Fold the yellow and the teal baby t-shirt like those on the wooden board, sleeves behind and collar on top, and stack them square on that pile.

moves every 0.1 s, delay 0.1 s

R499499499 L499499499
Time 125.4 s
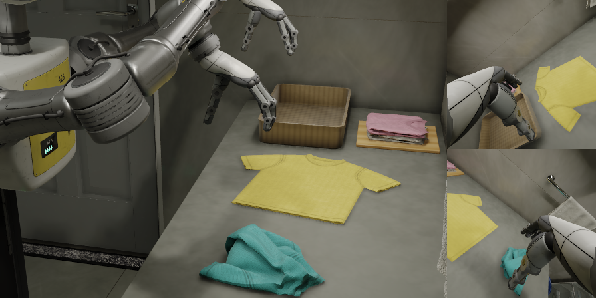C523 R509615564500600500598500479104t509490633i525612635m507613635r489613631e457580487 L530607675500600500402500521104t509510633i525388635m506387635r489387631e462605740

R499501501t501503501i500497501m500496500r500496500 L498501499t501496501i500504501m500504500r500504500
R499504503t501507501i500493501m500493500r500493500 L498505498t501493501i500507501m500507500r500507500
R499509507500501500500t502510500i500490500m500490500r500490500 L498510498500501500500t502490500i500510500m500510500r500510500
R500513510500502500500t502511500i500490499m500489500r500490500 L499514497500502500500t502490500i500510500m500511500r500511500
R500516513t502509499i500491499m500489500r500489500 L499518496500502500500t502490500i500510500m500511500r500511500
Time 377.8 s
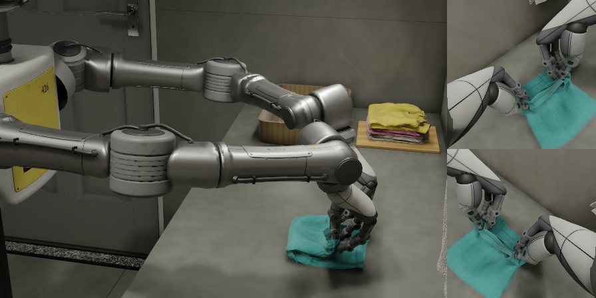C523 R560668537476595520597525500000t517542635i525555636m507558636r489551632e469605489 L566669564470595491411475538000t517459635i527445636m507442635r489448631e501620648

R500506500500499501500t505535483 L500506500t504466484
Rt505535483 L499503500500500500500t504466484
R499500501500500500500t505535483 Lt504466484
Rt505535483 Lt504466484
Rt505535483 Lt504466484
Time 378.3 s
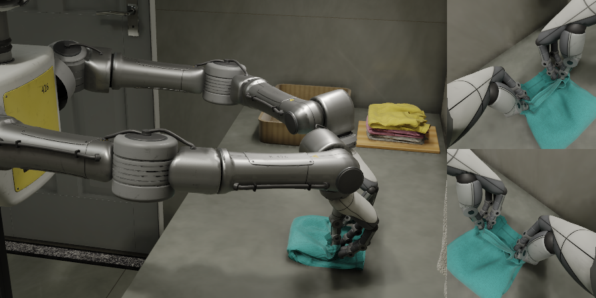C523 R560671537475594521597526501000t517542635i525555636m507558636r489551632e470608491 L566671564469595491412475539000t517459635i527445636m507442635r489448631e501621647

Rt505535483 Lt504466484
Rt505535483 Lt504466484
Rt505535483 Lt504466484
Rt505535483 Lt504466484
Rt505535483 Lt504466484
Rt505535483 Lt504466484
Rt505535483 Lt504466484
Rt504533484i496483492m499490495r500501500 Lt504468486i494518492m499509496r500499500
R499499500500500499500t502518492i498495497m499499498r500508500 L500499500500500499500t502482493i497506497m499500498r500492501
R501500500500500498500t499497498i501512501m500510500r500516500 L501500500499500498500t499503499i499489501m499489500r500486500
R502500500500500496500t498485500i503516500m500515500r500519501 L501500499499500497500t498513500i500483499m500484500r500483500
R503500501499501495500t497482500i501515499m500515500r500512500 L503500499499499495500t497516500i499483499m500486501r500489499
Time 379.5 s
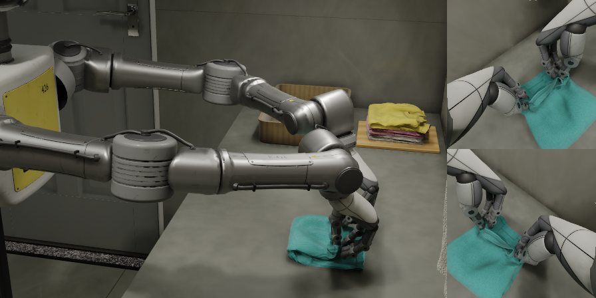C523 R561671537477595521597524500003t517543633i524562636m506563635r488562632e469608490 L567671564471595491411477539005t517459634i526439636m506436635r489438632e500621648

R504500501499501494500t498486501m500508500r500509499 L504501499498499494500r500490500
R505500501499500494500t499495500 L505501499498499494500t499505500i499496500m500498500
R505500500499500494500i500501500 L505500499498500494500t500501500
R506500500500501494500t500501500r500501500 L506499498498500494500t500499500i500501500m500501500
R507499499500501494500i500499500m500499500 L507499498498499494500
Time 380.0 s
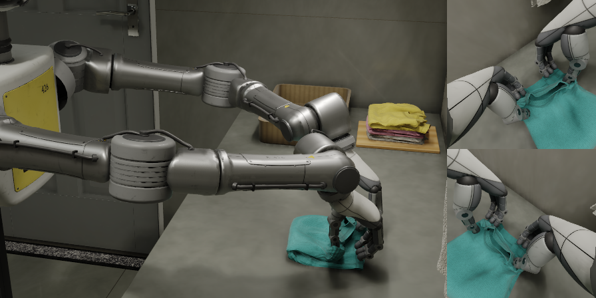C523 R564672537486597519599515499032t515527634i525574635m507574635r488574631e469607489 L570672563480597488409486539032t515473634i524425636m507426635r488426631e500623649

R508499499499501494500 L507499497498499494500
R508499499499501493500 L508499497498499494500
R509499499499500493500 L509499497498500494500
R509499498499500494500 L509499497498500494500
R509499499499501494500 L509499496498499494500
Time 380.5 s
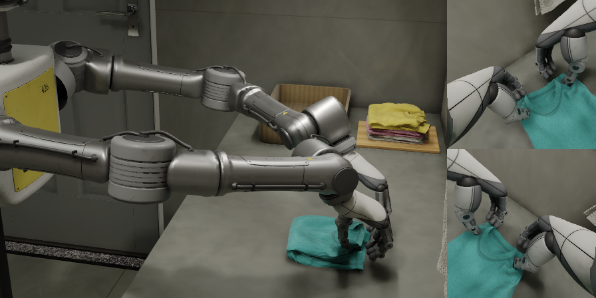C523 R571672537498598518600502498030t515528634i525573635m507573635r488574631e469608489 L576672561492598484408498538030t515472634i525426635m507426636r488426632e500626649

R509498499500501494500 L509498496499499495500
R508498499500500495500 L508498497499500495500
R505499499500500497500 L506498498499500496500
R503499500500500498500 L503499500499499498500
L501499500
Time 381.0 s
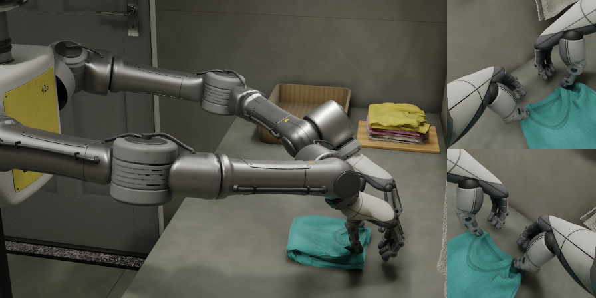C523 R575672536506598518600494497030t515528634i525573635m507573635r488574631e469609490 L580672560499598482408506538030t515472634i525426635m507426636r488426632e499627647

hold
hold
hold
hold
hold
R498498500
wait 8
R498493500t500499500i500501500m500501500r500501500 L498494500t500501500m500499500r500499500
R498488499 L498488500
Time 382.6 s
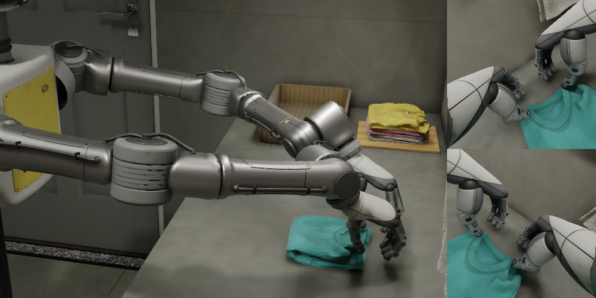C523 R576672536507598518600494497030t515528634i525573635m507573635r488574631e469609490 L581672560500598481407507537030t515472634i525426635m507426636r488426632e499627647

R497482499 L498482501
R495480501500500499500 L496479502500500499500
R489480503499499498500 L490480504500499498500e501492508
R482482504500497497500 L482483505499498497500e499494517
R473484505500496497500 L474485507499497497500e498500520
